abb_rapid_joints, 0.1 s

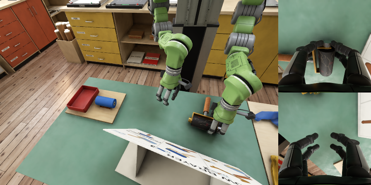R joints -16 -33 77 67 44 -134 95, 446 -122 88, 11 -7 -99, 85 -52 13, 32, tips 18 -24 146, 18 24 147, -18 24 147, -18 -24 147. L joints -13 -2 52 52 134 128 -47, 523 94 32, 0 0 -100, 97 -24 0, 16, tips 18 23 146, 18 -10 146, -18 -40 146, -18 36 146. Torso joints 695. Base. Camera 884 -123 603, -65 -20 -73, -21 97 -8
T_ROB_R: MoveAbsJ [-15.6,-32.8,76.6,67.0,43.6,-133.9,94.9], vmax, fine, tool0;
T_ROB_R: g_MoveTo 31.8;
T_ROB_R: Set_thumb [18.4,-23.9,146.4];
T_ROB_R: Set_index [18.4,23.9,146.6];
T_ROB_R: Set_middle [-18.4,23.8,146.6];
T_ROB_R: Set_ring [-18.4,-23.8,146.6];
T_ROB_L: MoveAbsJ [-13.1,-1.7,52.1,52.1,134.1,128.4,-46.9], vmax, fine, tool0;
T_ROB_L: g_MoveTo 16.5;
T_ROB_L: Set_thumb [18.5,22.8,146.0];
T_ROB_L: Set_index [18.4,-9.7,146.1];
T_ROB_L: Set_middle [-18.4,-39.7,146.4];
T_ROB_L: Set_ring [-18.4,36.1,146.3];
Set_torso [694.6];
Set_base [0.0,0.0,0.0];

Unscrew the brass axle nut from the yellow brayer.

T_ROB_R: MoveAbsJ [-24.3,-35.1,74.8,70.6,37.7,-130.4,100.3], vmax, fine, tool0;
T_ROB_R: g_MoveTo 32.4;
T_ROB_R: Set_thumb [18.4,-23.6,146.3];
T_ROB_R: Set_index [18.4,23.8,146.9];
T_ROB_R: Set_middle [-18.4,24.3,146.9];
T_ROB_R: Set_ring [-18.4,-24.3,146.9];
T_ROB_L: MoveAbsJ [-14.7,-2.4,53.8,51.4,133.8,128.8,-53.8], vmax, fine, tool0;
T_ROB_L: g_MoveTo 1.8;
T_ROB_L: Set_thumb [18.4,10.2,141.9];
T_ROB_L: Set_index [18.4,8.9,136.6];
T_ROB_L: Set_middle [-18.4,-21.6,143.7];
T_ROB_L: Set_ring [-18.4,17.0,142.3];
Set_torso [691.0];
